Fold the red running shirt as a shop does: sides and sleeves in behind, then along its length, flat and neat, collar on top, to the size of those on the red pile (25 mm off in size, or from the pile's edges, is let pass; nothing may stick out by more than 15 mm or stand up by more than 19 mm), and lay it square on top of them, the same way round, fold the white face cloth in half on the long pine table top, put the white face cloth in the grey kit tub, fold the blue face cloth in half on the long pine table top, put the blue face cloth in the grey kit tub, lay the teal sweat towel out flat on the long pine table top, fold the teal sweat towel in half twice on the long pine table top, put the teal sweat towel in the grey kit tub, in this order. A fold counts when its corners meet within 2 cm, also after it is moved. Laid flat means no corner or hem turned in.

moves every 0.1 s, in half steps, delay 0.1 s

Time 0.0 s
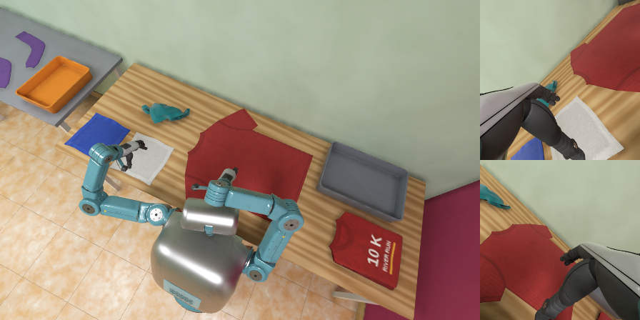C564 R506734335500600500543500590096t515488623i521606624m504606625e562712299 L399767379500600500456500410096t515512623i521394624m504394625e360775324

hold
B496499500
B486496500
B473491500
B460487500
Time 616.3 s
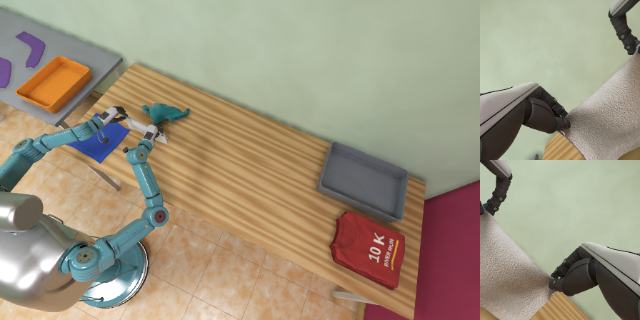C564 R418770419517581556524441577000t516537625i521552626m502549625e428780311 L370769440530581551458559431001t515462625i520446627m503446626e277766381

R514482562506500499500 L514482557505498497500e527478502
R513484560506498499500 L511484557505498497500e527476502
R512488554506498499500 L511488552505498497500
R511490545505500497500 L510492543
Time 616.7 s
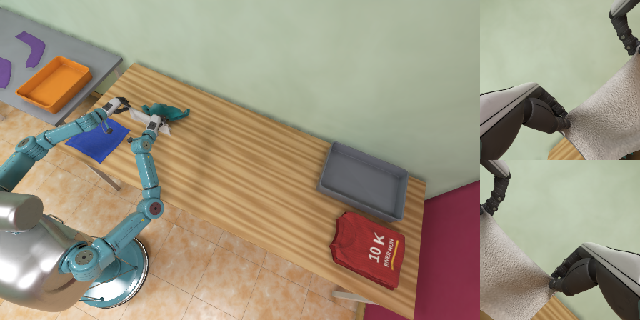C564 R421766431517579559523438575000t516537625i521552626m502549625e423773318 L373766453531578554460563433001t515462625i520446627m503446626e282762381

R509492534503500498500 L506492534503500498500
R505494523 L505494523
R504498514503500501500 L504498514
R502498508
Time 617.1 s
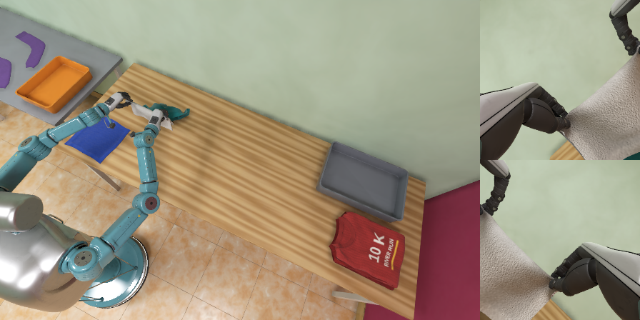C564 R423765438518577561522436574000t516537625i521552626m502549625e419769323 L375764459532577555461564434001t515462625i520446627m503446626e287760381

L501498502
hold
hold
hold
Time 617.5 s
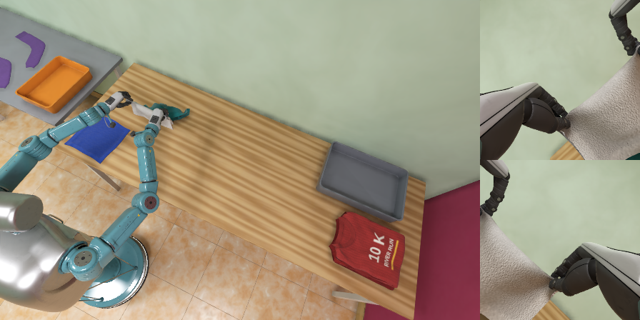C564 R423764439518577562522436574000t516537625i521552626m502549625e418768323 L375764459532577555461564434001t515462625i520446627m503446626e288759381

hold
hold
hold
hold
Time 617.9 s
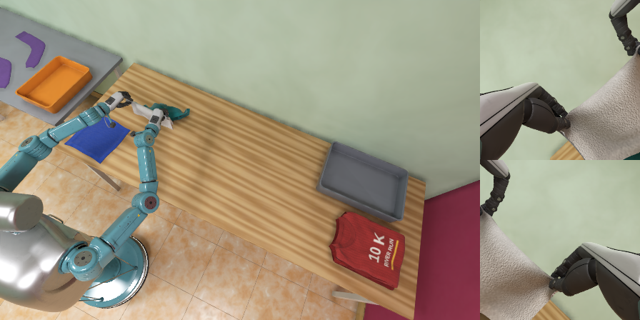C564 R423764439518577562522436574000t516537625i521552626m502549625e418768323 L375764459532577555461564434001t515462625i520446627m503446626e288759381

hold
hold
hold
hold
hold
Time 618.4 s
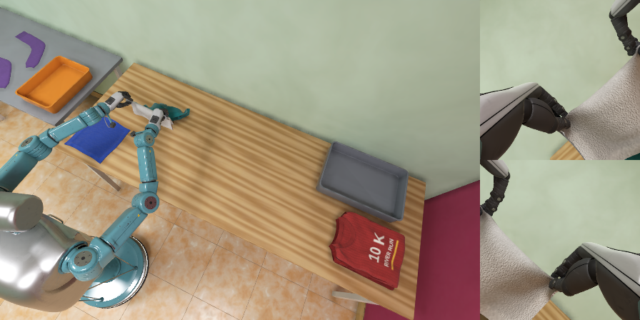C564 R423765439518577562522436574000t516537625i521552626m502549625e418768323 L375764459532577555461564434001t515462625i520446627m503446626e288759381

hold
hold
B500499500
B501496500
B502492500
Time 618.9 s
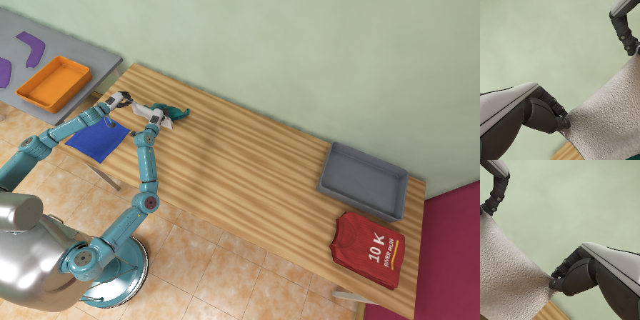C564 R423765439518577562522436574000t516537625i521552626m502549625e418768323 L375764459532577555461564434001t515462625i520446627m503446626e288759381

B503488500
B503484500
B504480500
B505477500
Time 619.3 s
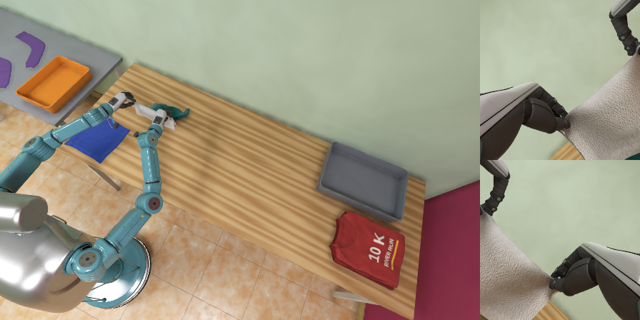C564 R428765438518577561522436574000t516537625i521552626m502549625e423768322 L380764459532577555461564434001t515462625i520446627m503446626e293759380

B506473500
L500502500 B507470500
B507467500
B508463500
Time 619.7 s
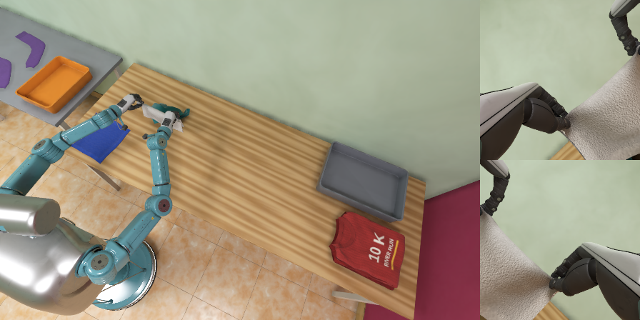C564 R439764436518577562522436574000t516537625i521552626m502549625e435768320 L391764456532577555461564434001t515462625i520446627m503446626e304759378

B509460500
B510457500
B510454500
B510451500
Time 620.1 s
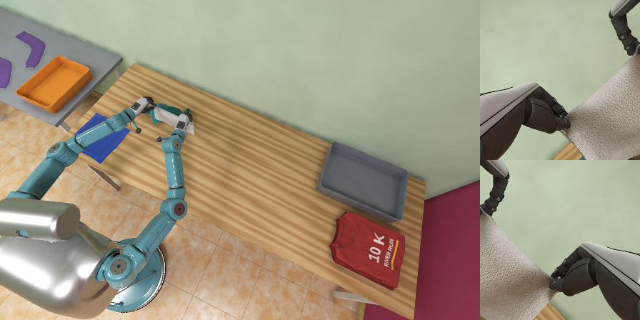C564 R457765432518577561522436574000t516537625i521552626m502549625e452768317 L409764453532577555461564434001t515462625i520446627m503446626e322759374

B511448500
B512445500
B513443500
B513441500
